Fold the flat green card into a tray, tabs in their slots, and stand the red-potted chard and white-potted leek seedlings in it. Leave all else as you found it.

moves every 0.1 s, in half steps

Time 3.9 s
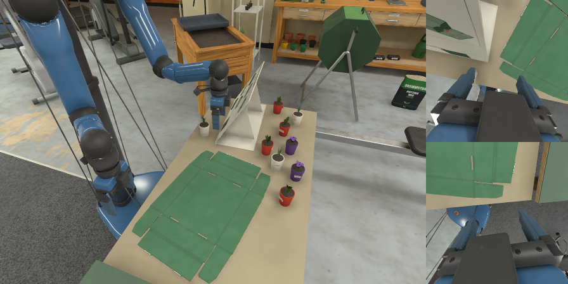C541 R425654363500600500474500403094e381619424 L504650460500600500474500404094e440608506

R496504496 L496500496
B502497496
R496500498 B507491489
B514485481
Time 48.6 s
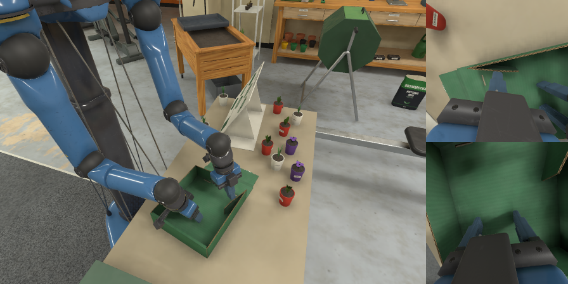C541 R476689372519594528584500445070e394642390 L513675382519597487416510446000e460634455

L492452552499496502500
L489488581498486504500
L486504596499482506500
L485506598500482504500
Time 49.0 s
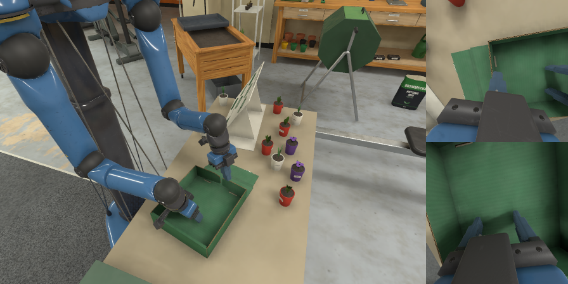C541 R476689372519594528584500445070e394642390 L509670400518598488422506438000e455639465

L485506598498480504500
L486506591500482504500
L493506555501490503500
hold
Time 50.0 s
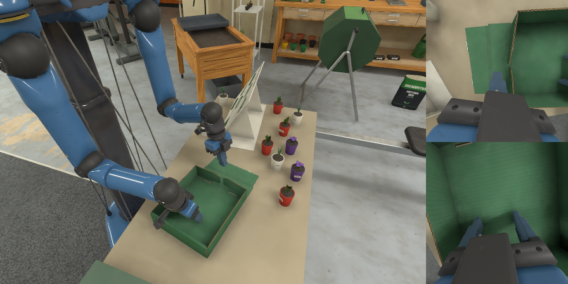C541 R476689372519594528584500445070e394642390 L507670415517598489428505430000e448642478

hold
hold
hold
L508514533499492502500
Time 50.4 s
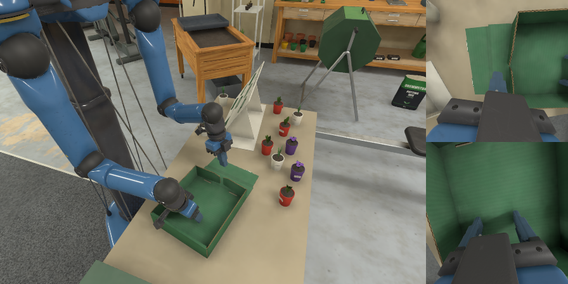C541 R476689372519594529584500445070e394642390 L507671416517598489429505430000e448642477

L517526569498482504500
L532540579497480505500
L545550571497482505500
L549554567500482504500
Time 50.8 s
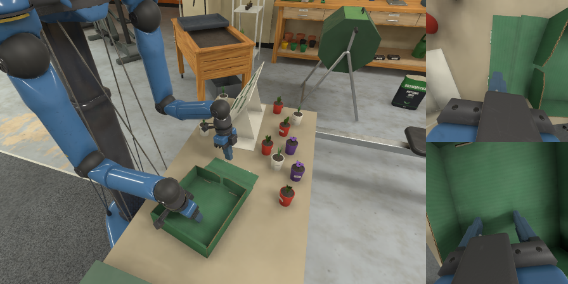C541 R476689372519594528584500445070e394642390 L515679433515598489440500420000e444643484

L547552563501482503500
L530534539499488502500
hold
hold
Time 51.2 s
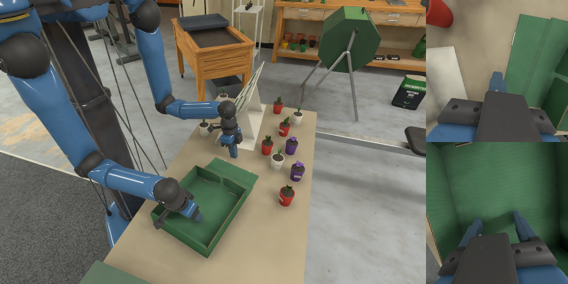C541 R476689372519594528584500445070e394642390 L519684440515598489446499416000e443643485

hold
hold
hold
L500522496
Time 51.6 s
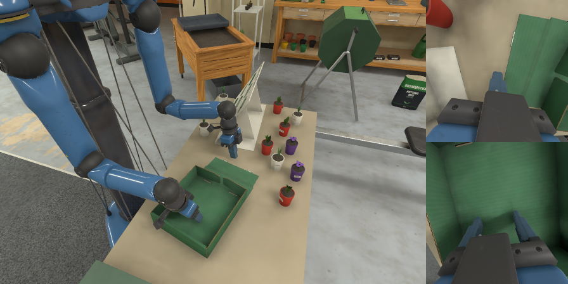C541 R476689372519594528584500445070e394642390 L519685440515598489445499416000e443643485

L499538493
L496538491
L495524488
L494514486
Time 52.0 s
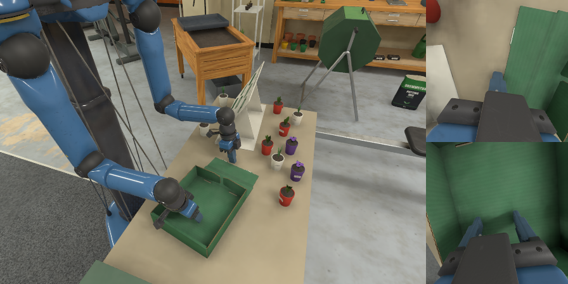C541 R476689372519594528584500445070e394642390 L518690438515598490446500416000e442643486

L495506484
L496502487
L498494490
L496466487
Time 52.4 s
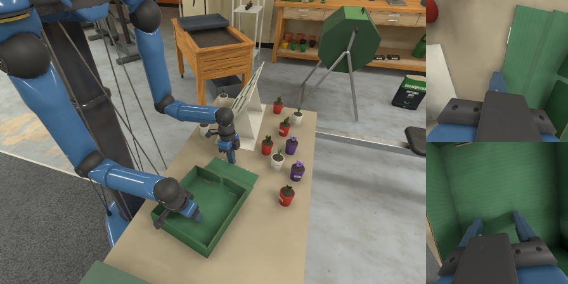C541 R476689372519594528584500445070e394642390 L517689437515598490446500416000e442643486

L490440479
L483436467496502498500
R500524500 L482454464496502496500
L498500490498500499500
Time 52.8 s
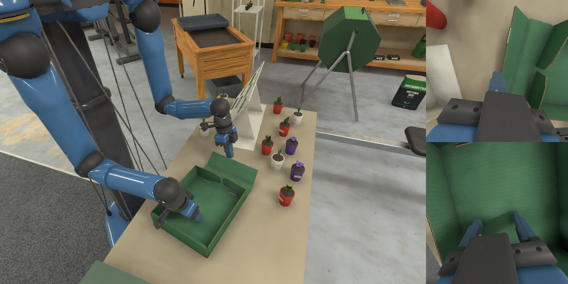C541 R476689372519594528584500446070e394642390 L514677433518598489445501416000e443643485

L517548520501500507500
L521572526501500507500
L516570517
L503542499
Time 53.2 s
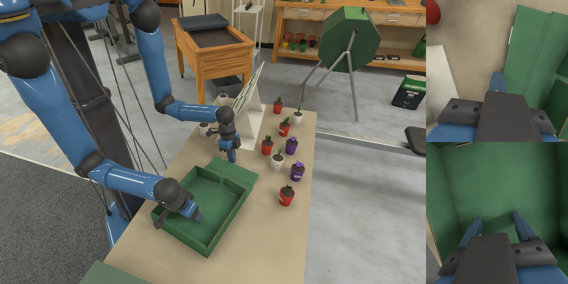C541 R476689372519594528584500446070e394642390 L518690437515598490445500416000e442643485

L493510483
L487472473
L482442464497500501500
L474430454489502499500
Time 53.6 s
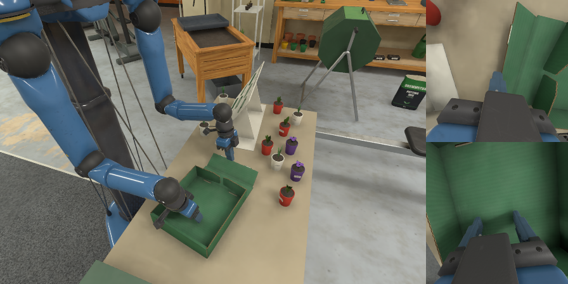C541 R476689372519594528584500446070e394642390 L515681433515598489446499416000e443643485

L470430445480504499540
L464440437475506501540
L464452437477506502540
L477474457486504502540
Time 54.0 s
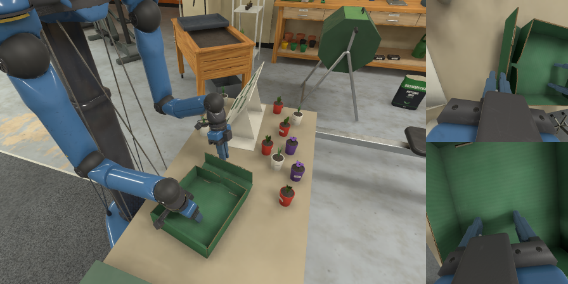C541 R476689372519594528584500446070e394642390 L507668421515595473443487419017e442643485

L493496483495502502540
L500504496497500501533
L501506498
hold
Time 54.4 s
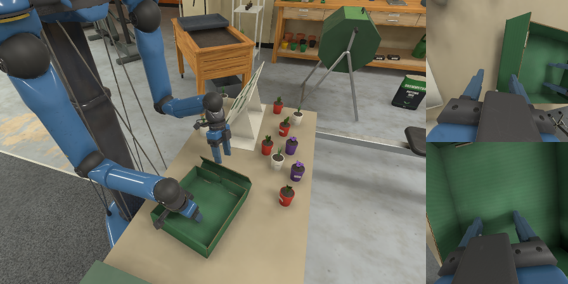C541 R476689372519594528584500446070e394642390 L507667420515595471443485419057e442643485

L498510495501502503500
L486518471495504506500
L472528448489506513500
L470538445491504513500
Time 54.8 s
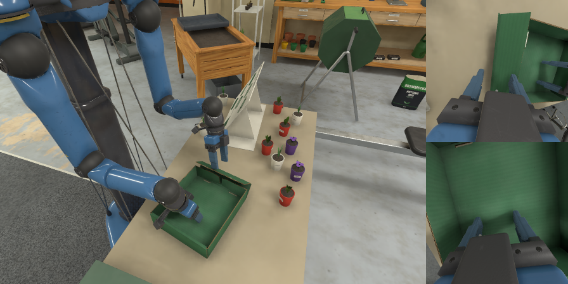C541 R476689372519594528584500446070e394642390 L502671413509594466442477422057e442643484

L471542450495504511500
L470532447498502508500
L469520446
L481514466504500500500
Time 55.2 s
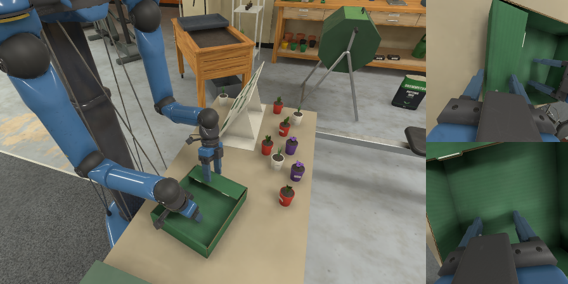C541 R476689372519594528584500446070e394642390 L495676403505594465442474423057e443643482

L497516492510498498500
L505526503520496496500
L504534504528496494500
L505526503521496495500
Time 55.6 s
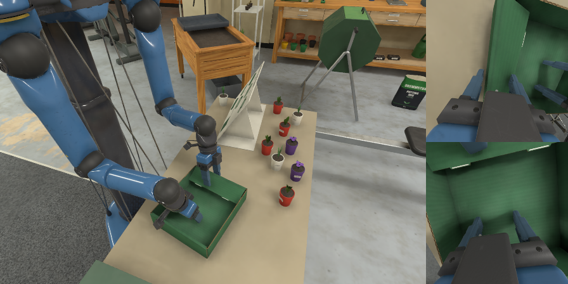C541 R476689372519594528584500446070e394642390 L495680403509597479444488418057e445642479

hold
hold
L509516509512498495500
L515528519519496489492
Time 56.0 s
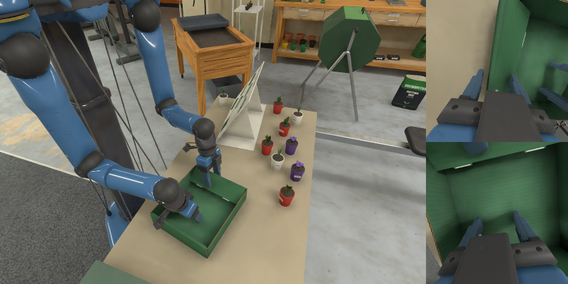C541 R476689372519594529584500446070e394642390 L496682404512598486445495417058e446642477

L515538519515496492500
L511542514
L507536508
L505524503
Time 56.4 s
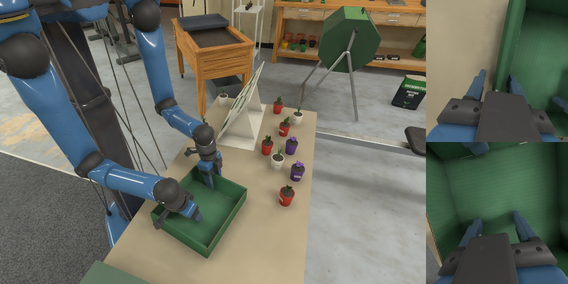C541 R476689372519594528584500446070e394642390 L498688407515598490446499416050e445642478

L504514500
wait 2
L504508502502500501460
L504508500500500500460
L504508500500500500460
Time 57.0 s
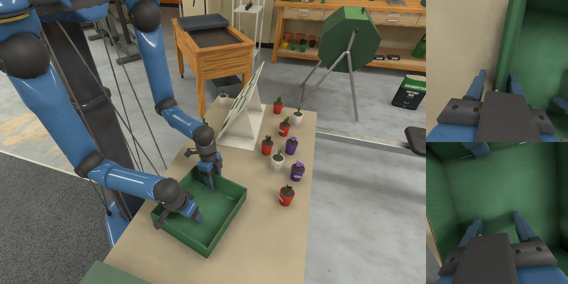C541 R476689372519594529584500446070e394642390 L498688407514598489446499416050e445642478

hold
L505506503503500499460
L509506509503500499467
L508506506502500496500
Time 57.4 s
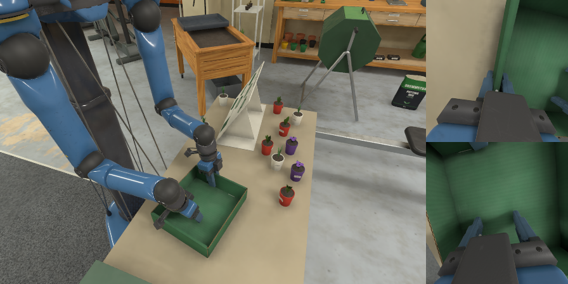C541 R476689372519594529584500446070e394642390 L498688407513598487446496416016e445642479

L506502501497500483500
L505496498493500474500
L503498499499502493500
L501502498507502513500
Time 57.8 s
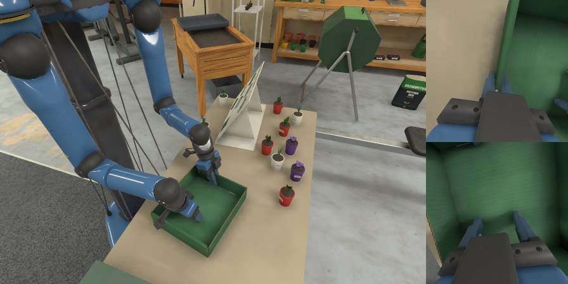C541 R476689372519594529584500446070e394642390 L498688407521597486446500416013e443643481

L501502498509502513500
hold
hold
R503488499499502502460
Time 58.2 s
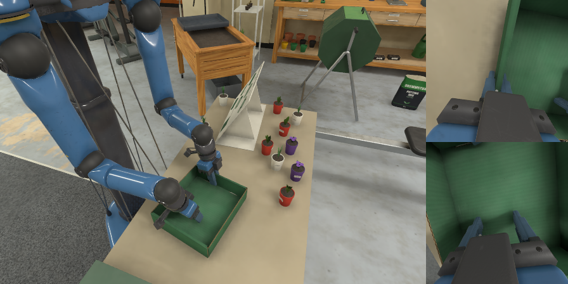C541 R476689372519594529584500446070e394642390 L498688407517598489446500416012e444643480

R514456503496502503460
R547448510495500502460 L501504498502500505500
R571464520496500503460
R583472526496500503460
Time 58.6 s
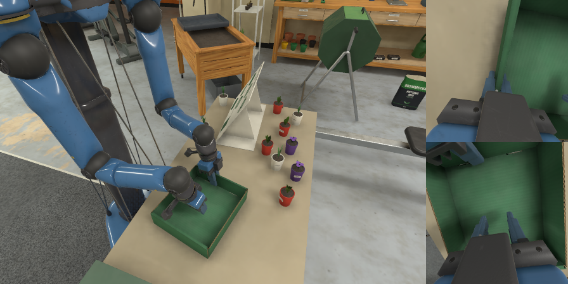C541 R485680374517595526584500445037e402641388 L498687407516598490446500416012e445643479

R585474527496500503463 L499506502
R586474525496500503500
R584474524496500500500
R583472526496500500500
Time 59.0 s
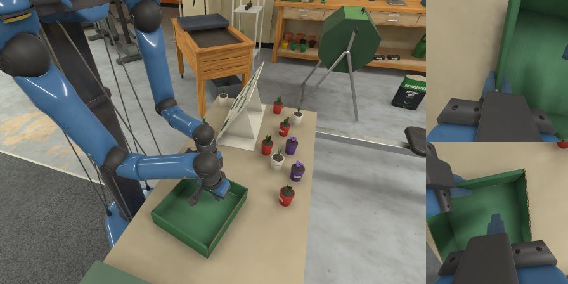C541 R504674380515596523584500446000e419635386 L498687407516598489445500416012e445642479

R581476529496500503500
R571492546
R556510559
R529524541
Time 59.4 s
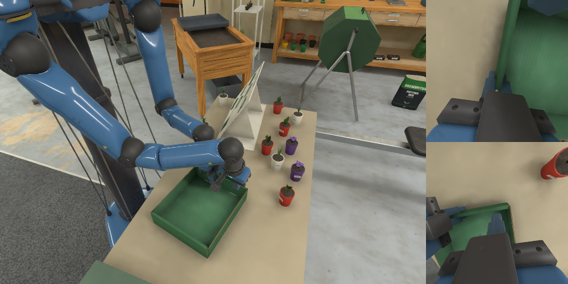C541 R519671390513597522584501446000e433627388 L498688407516598489445500416012e445642479

R509528513
R498530499
R497532496 L498506499503500504521
R496542496
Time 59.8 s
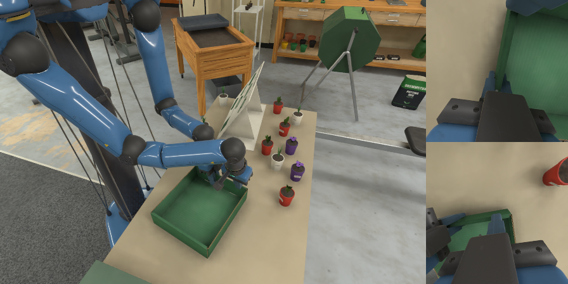C541 R521674392515596522584499446000e434626389 L498688407516598490445500416012e445642478

R496548494 L499504502
R496550494 L499504502
L504502497501500503500
hold
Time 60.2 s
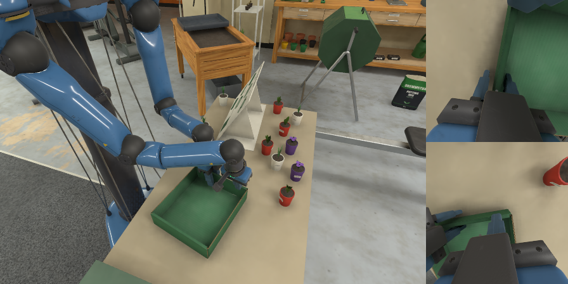C541 R521675392516596523584499446000e434627389 L497687408515598490445500416033e445642478

hold
hold
hold
hold
L506508496
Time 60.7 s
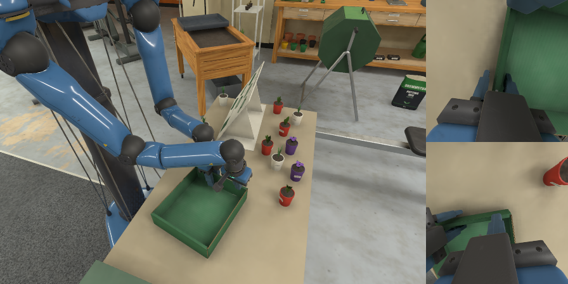C541 R521675392516596523584499446000e434627389 L497687407515598490445500416033e445642478

L509510496
hold
hold
hold
R495500493496504503540 L505460498
